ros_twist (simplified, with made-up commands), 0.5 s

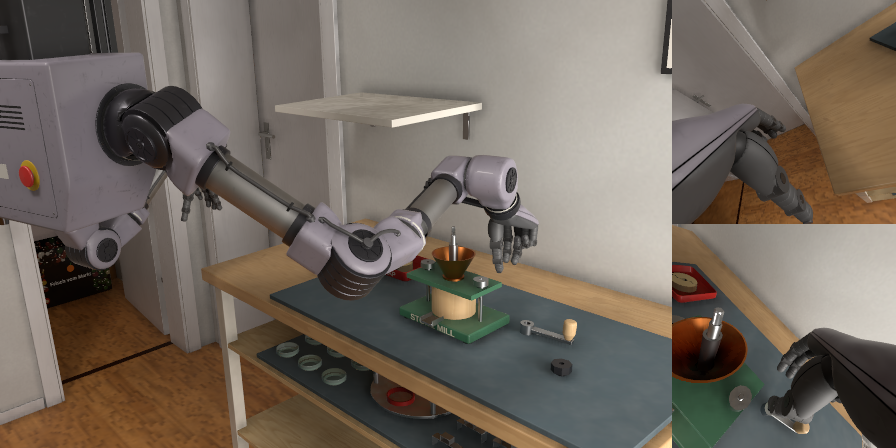R 545 -565 160, 2 1 -100, 100 -1 2, 35, tips 15 22 124, 23 72 126, 5 72 125, -11 40 66, -27 37 59. L 555 281 150, 0 0 -100, -100 0 0, 96, tips 15 12 123, 26 -105 124, 5 -106 125, -16 -106 122, -40 -102 103. Base. Camera -636 -1012 641, 77 55 -30, 57 -82 -5

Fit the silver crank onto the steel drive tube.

right_twist: {linear: {x: 0.017, y: -0.136, z: -0.149}, angular: {x: 0.00, y: 0.04, z: -0.12}}
right_gripper: {position: 0.035}
right_thumb: {thumb_x: 0.000, thumb_y: 0.000, thumb_z: 0.000}
right_index: {index_x: 0.000, index_y: 0.000, index_z: 0.000}
right_middle: {middle_x: 0.000, middle_y: 0.000, middle_z: 0.000}
right_ring: {ring_x: 0.000, ring_y: 0.000, ring_z: 0.000}
right_little: {little_x: 0.000, little_y: 0.000, little_z: 0.000}
left_twist: {linear: {x: 0.000, y: 0.000, z: 0.000}, angular: {x: 0.00, y: 0.00, z: 0.00}}
left_gripper: {position: 0.096}
left_thumb: {thumb_x: 0.000, thumb_y: 0.000, thumb_z: 0.000}
left_index: {index_x: 0.000, index_y: 0.000, index_z: 0.000}
left_middle: {middle_x: 0.000, middle_y: 0.000, middle_z: 0.000}
left_ring: {ring_x: 0.000, ring_y: 0.000, ring_z: 0.000}
left_little: {little_x: 0.000, little_y: 0.000, little_z: 0.000}
cmd_vel: {linear: {x: 0.000, y: 0.000}, angular: {z: 0.000}}
